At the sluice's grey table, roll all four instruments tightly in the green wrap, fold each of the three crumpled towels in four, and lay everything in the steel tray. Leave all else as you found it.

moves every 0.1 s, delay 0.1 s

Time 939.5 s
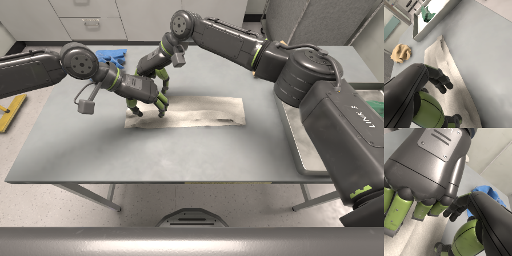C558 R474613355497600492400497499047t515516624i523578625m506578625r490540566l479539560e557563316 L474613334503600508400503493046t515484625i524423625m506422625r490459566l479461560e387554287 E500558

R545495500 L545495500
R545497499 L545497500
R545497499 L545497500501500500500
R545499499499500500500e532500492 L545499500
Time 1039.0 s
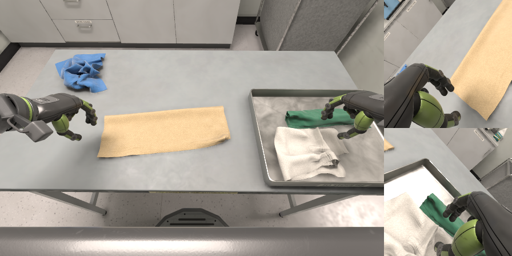C558 R598603316499600502477498597045t515517624i524577625m507577625r490541565l479539559e635559222 L432604315500600500465500406035t515478624i524428626m507428625r490460566l479461560e368550239 E500558

R528516498501501499500
R522518498500501500500
R516517499
R510514500
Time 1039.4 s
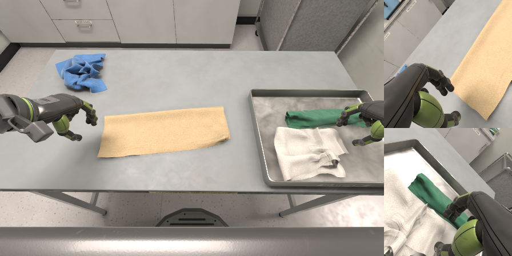C558 R610611314499600503480497598045t515517624i524577625m507577625r490541565l479539559e633561216 L432604315500600500465500406035t515478624i524428626m507428625r490460566l479461560e368550239 E500558

R506510500
R503505500
hold
hold
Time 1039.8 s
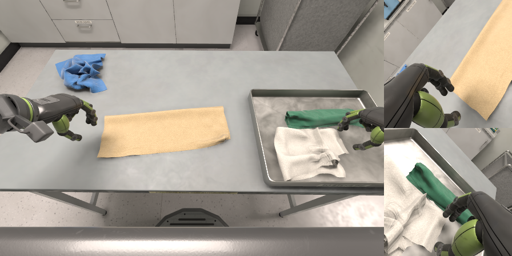C558 R614615314499600503480497598045t515517624i524577625m507577625r490541565l479539559e633561215 L432604315500600500465500406035t515478624i524428626m507428625r490460566l479461560e368550239 E500558

hold
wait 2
R499499502
hold
hold
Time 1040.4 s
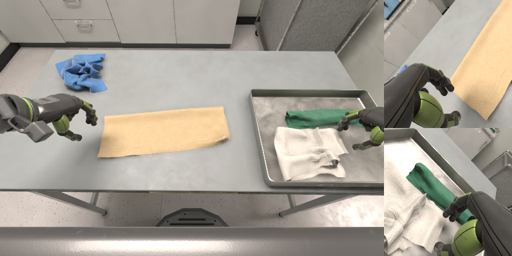C558 R614615314499600503480497598045t515517624i524577625m507577625r490541565l479539559e633561216 L432604315500600500465500406035t515478624i524428626m507428625r490460566l479461560e368550239 E500558

hold
R500501501500501500500t500504500i500499500m500498500
R500504501500502500500t501510499i500495500m500495499r500500499l500500499
R501507502500503499500t500505500i500498500m500498500r500499500l501500500
R501509503500504499500t501510498i500494499m500494499r500500498l500501498
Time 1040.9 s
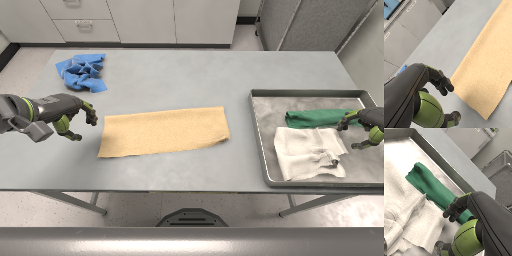C558 R614616315499600503481497598043t515519624i524576625m507576625r490541565l479539559e633561216 L432604315500600500465500406035t515478624i524428626m507428625r490460566l479461560e368550239 E500558

R501509503500503500500t499496500i500501500m500501500r500500501l500500501
R501509502500503500500l500500501
R501507502500502500500t499493501
R500506501e500504501
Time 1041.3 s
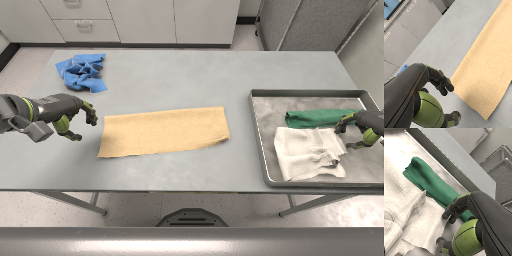C558 R614620316500600503486497599036t515523624i524573625m507573625r490540565l478539559e633560217 L432604315500600500465500406035t515478624i524428626m507428625r490460566l479461560e368550239 E500558

R500504500e500502500
R500502500e500501500
R500502501
R499503501
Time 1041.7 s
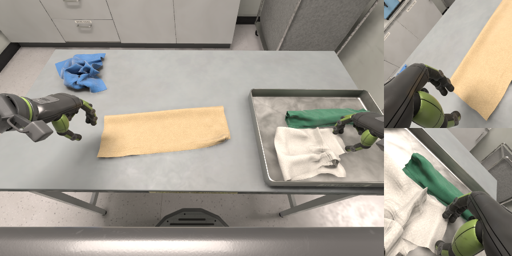C558 R614622316500600503487497599040t515519624i524574625m507574625r490540566l479539560e633560218 L432603315500600500465500406035t515478624i524428626m507428625r490460566l479461560e368550239 E500558

R499503500
R500503500
hold
hold
Rt501505500i500495500m500496500
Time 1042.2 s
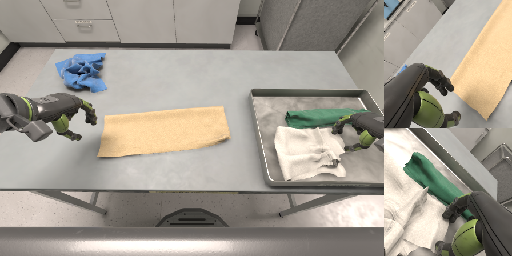C558 R615623316500600503487497599040t514519624i524574625m507574625r490540566l479539560e634560219 L432603315500600500465500406035t515478624i524428626m507428625r490460566l479461560e369550239 E500558

R500503500
Ri500495500m500496500
Rt500504500i500495500m500496500
Ri500495500m500496500
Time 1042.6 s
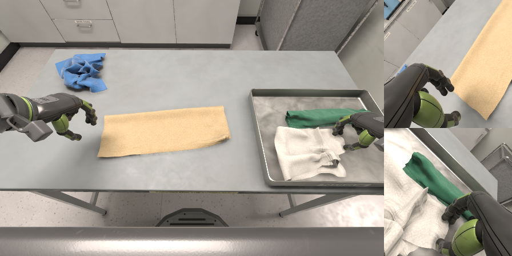C558 R614623316500600503487497599032t515523624i524569625m507570625r490540566l479539560e634560219 L432603315500600500465500406035t515478624i524428626m507428625r490460566l479461560e369550239 E500558

Ri500495500m500496500
Rt501503500i500495500m500496500
Rt501503500i500495500m500496500
Ri500495500m500496501
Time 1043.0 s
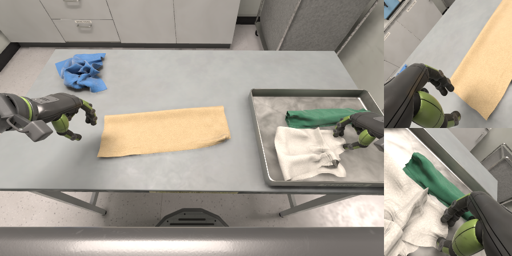C558 R614623316500600503487497599024t515526624i524564625m507565625r490540566l479539560e634560219 L432603315500600500465500406035t515478624i524428626m507428625r490460566l479461560e369550239 E500558

Rt500503501i500495500m500496501
Rt500503500i500495500m500495500
Rt500504501i500494500m500494500
Rt500505500i500494500m500494500
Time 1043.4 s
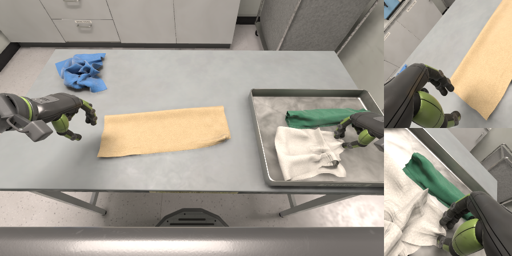C558 R614623316500600503487497599015t515529624i524558626m507560625r490540566l479539560e634560219 L432603315500600500465500406035t515478624i524428626m507428625r490460566l479461560e369550239 E500558

Rt500505500i500494500m500495500
Rt500506500i500494500m500494500
Rt500505500i500494499m500494500
Rt500506500i500495499m500494500
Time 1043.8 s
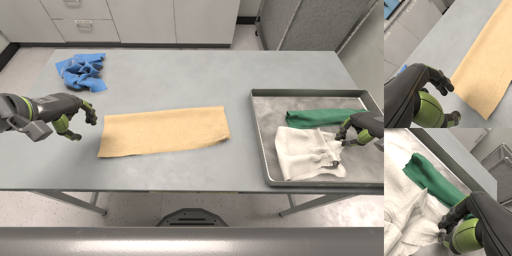C558 R614623316500600503487497599002t515535625i524551626m507553626r490540566l479539560e634560219 L432603315500600500465500406035t515478624i524428626m507428625r490460566l479461560e369550239 E500558

Rt500506500m500495500
Rt500504499m499497499
Rt501514496i497493498m499492496r500500499l500500499
Rt503524490i496488495m498487493r500500497l501500497
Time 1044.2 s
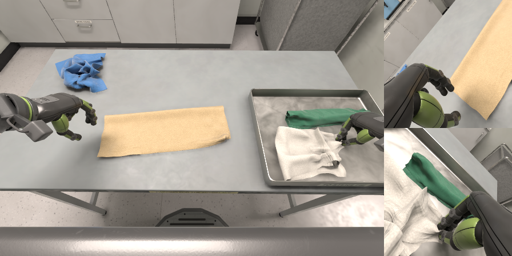C558 R614623316500600503487497599000t514537625i525549625m506549626r490540566l479539560e634560219 L432603315500600500465500406035t515478624i524428626m507428625r490460566l479461560e369550239 E500558

Rt504530486i494485493m498485491
Rr500500497
Ri493488494m498489493r500500497l501500497
hold
Rr500500497
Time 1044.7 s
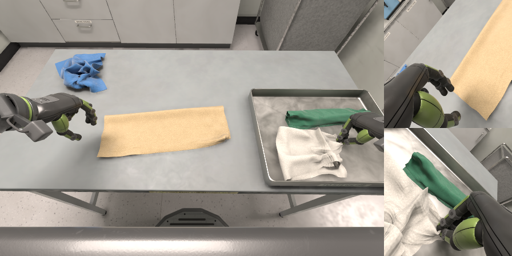C558 R614623316500600503487497599000t515541624i526547624m506544624r490540562l479539556e634560219 L432603315500600500465500406035t515478624i524428626m507428625r490460566l479461560e368550239 E500558

Rr499500497l500500498
Rl500500498
Rr500501498
Rr500501498l500501499
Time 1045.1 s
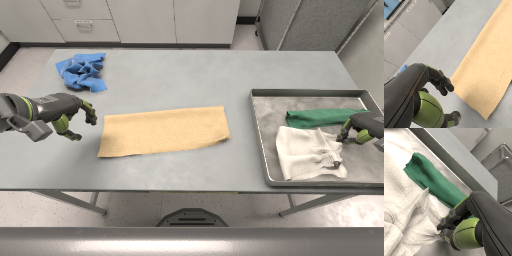C558 R614623316500600503487497599000t515541624i525547625m506544624r490540558l479539553e634560219 L432603315500600500465500406035t515478624i524428626m507428625r490460566l479461560e369550239 E500558

Rl500501499
Rr500501499
Rl500501499
Rr500501499
Rr499501499l500501499
Rr499501499
hold
Rr500501500
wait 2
R501499499
R501494499
R500491500
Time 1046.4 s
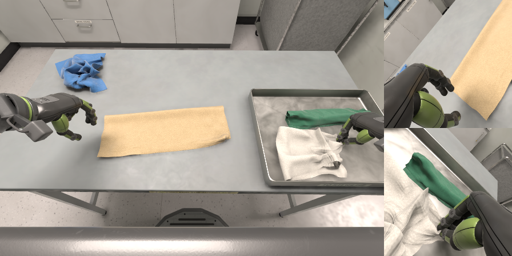C558 R614623316500600503487497599000t515542624i525547625m506544624r490543556l478541551e634560218 L432603315500600500465500406035t515478624i524428626m507428625r490460566l479461560e368550239 E500558

R499490500
R499489500
R500489500
R500489501
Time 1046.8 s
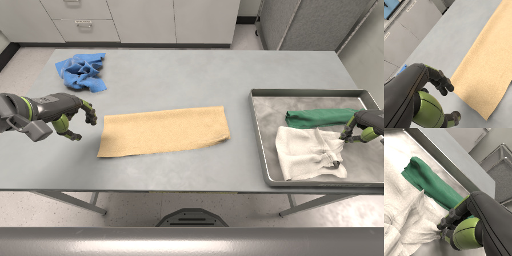C558 R614619316500600503487497599000t515542624i525547625m506544624r490543556l478541551e633560217 L432603315500600500465500406035t515478624i524428626m507428625r490460566l479461560e368550239 E500558

R500490500
hold
hold
R500499501
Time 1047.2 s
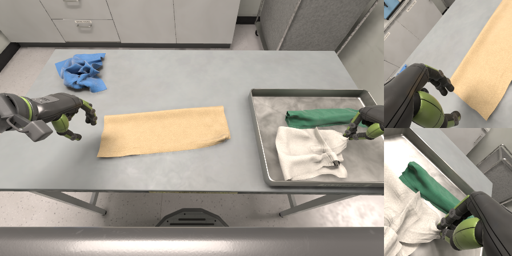C558 R614615316500600503487497599000t515542624i525547625m506544624r490543556l478541551e633560217 L432603315500600500465500406035t515478624i524428626m507428625r490460566l479461560e368550239 E500558

hold
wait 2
R498496499
R497492498
R495486497
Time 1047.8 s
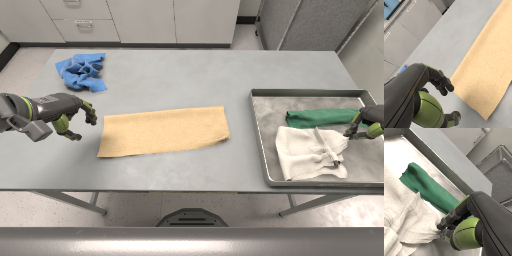C558 R614614315500600503487497599000t515542624i525547625m506544624r490543556l478541551e633560217 L432603315500600500465500406035t515478624i524428626m507428625r490460566l479461560e368550239 E500558

R493480495e498504494
R491474494e497507496
R490470493
R489468493
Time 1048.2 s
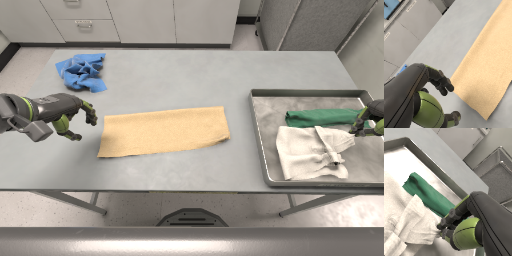C558 R611605313500600503487497599000t515542624i525547625m506544624r490543556l478541551e632562215 L432604315500600500465500406035t515478624i524428626m507428625r490460566l479461560e368551239 E500558

R488468493
R487466495
R486463496e503499511
R485460498e505498516
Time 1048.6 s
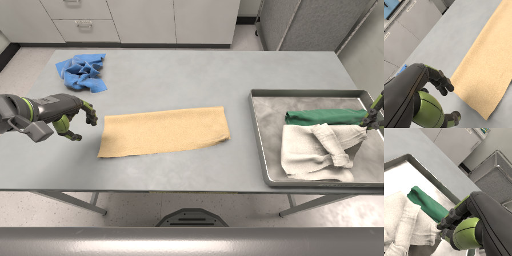C558 R606591310500600503487497599000t515542624i525547625m506544624r490543556l478541551e632562215 L432604315500600500465500406035t515478624i524428626m507428625r490460566l479461560e368550239 E500558

R485459499500500501500
R484459499
R484458499
R484458499
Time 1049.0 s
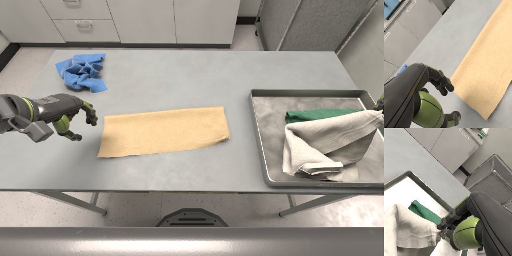C558 R599573309500600503487497599000t515542624i525547625m506544624r490543556l478541551e635559222 L432604315500600500465500406035t515478624i524428626m507428625r490460566l479461560e368550239 E500558

R484458500
R485457500
R487457500
R490457501
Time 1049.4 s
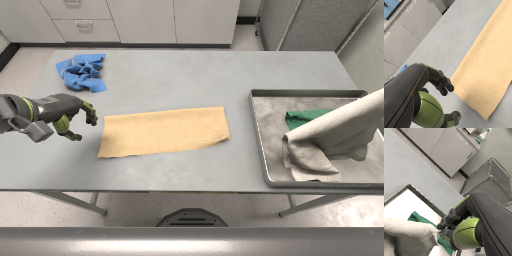C558 R593554309500600503487497599000t515542624i525547625m506544624r490543556l478541551e637551234 L432604315500600500465500406035t515478624i524428626m507428625r490460566l479461560e368550239 E500558

R492456502
R493456503499499500500
R493456503
R494456503e492471522
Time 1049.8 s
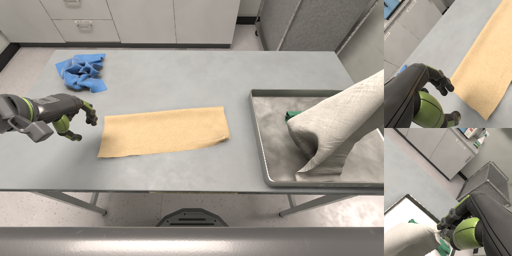C558 R590535310500600502487498599000t515542624i525547625m506544624r490543556l478541551e636541247 L432604315500600500465500406035t515478624i524428626m507428625r490460566l479461560e368550239 E500558

R494455503
R494455502
R494456502
R495457503e485468512
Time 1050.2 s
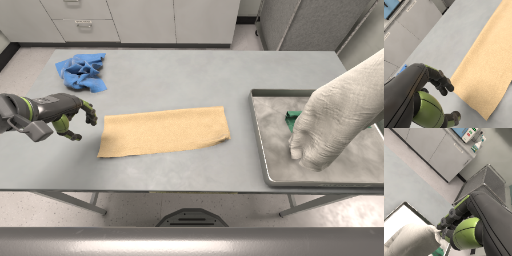C558 R587516311500600502487498599000t515542624i525547625m506544624r490543556l478541551e631527257 L432604315500600500465500406035t515478624i524428626m507428625r490460566l479461560e368550239 E500558

R495458503e484467506
R495461502
R496467501
R497477501e489483502
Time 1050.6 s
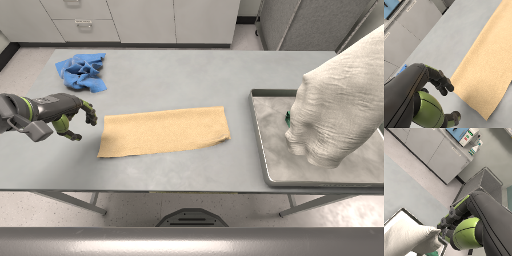C558 R585498312500600502487498599000t515542624i525547625m506544624r490543556l478541551e624513261 L432604315500600500465500406035t515478624i524428626m507428625r490460566l479461560e368550239 E500558

R498486501501500501500e494489498
R500492500e497494498
R501497500500500500500
hold
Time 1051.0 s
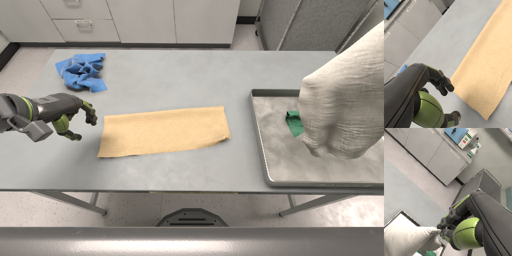C558 R584492313500600503487497599000t515542624i525547625m506544624r490543556l478541551e621508262 L432604315500600500465500406035t515478624i524428626m507428625r490460566l479461560e369550239 E500558

R500500500
hold
hold
hold
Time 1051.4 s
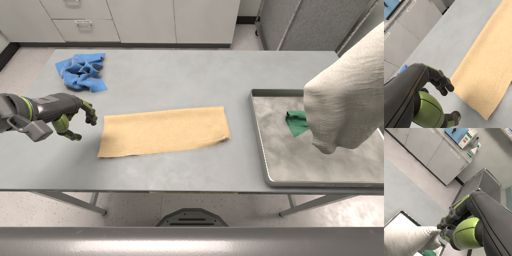C558 R584493313500600503487497599000t515542624i525547625m506544624r490543556l478541551e621508262 L432604315500600500465500406035t515478624i524428626m507428625r490460566l479461560e369550239 E500558

R500500499
hold
hold
hold
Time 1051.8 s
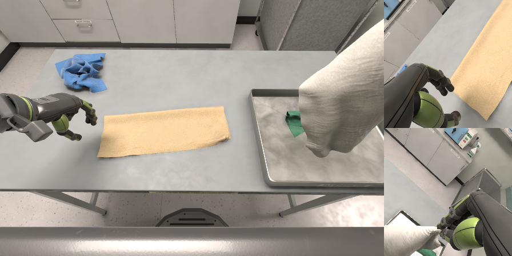C558 R584493312500600503487497599000t515542624i525547625m506544624r490543556l478541551e621508262 L432604315500600500465500406035t515478624i524428626m507428625r490460566l479461560e368550239 E500558

hold
hold
hold
hold
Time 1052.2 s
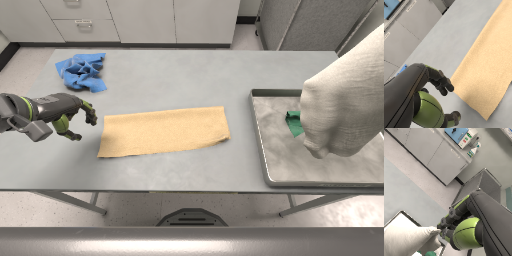C558 R584493312500600503487497599000t515542624i525547625m506544624r490543556l478541551e621508262 L432604315500600500465500406035t515478624i524428626m507428625r490460566l479461560e368550239 E500558

hold
hold
hold
hold
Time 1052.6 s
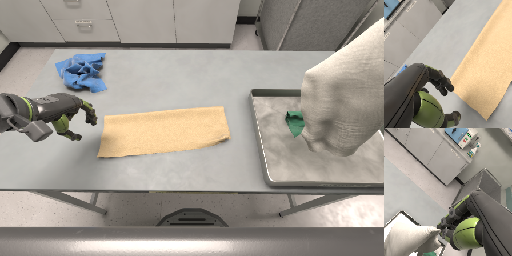C558 R584493312500600503487497599000t515542624i525547625m506544624r490543556l478541551e621508262 L432604315500600500465500406035t515478624i524428626m507428625r490460566l479461560e368550239 E500558

hold
hold
hold
hold
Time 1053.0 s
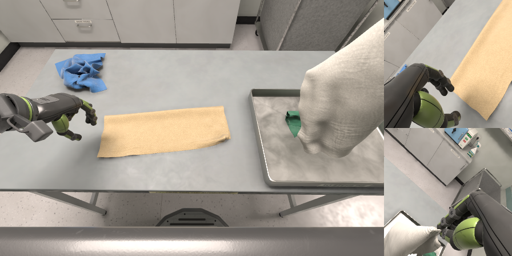C558 R584493312500600503487497599000t515542624i525547625m506544624r490543556l478541551e621508262 L432604315500600500465500406035t515478624i524428626m507428625r490460566l479461560e368550239 E500558

hold
hold
hold
hold
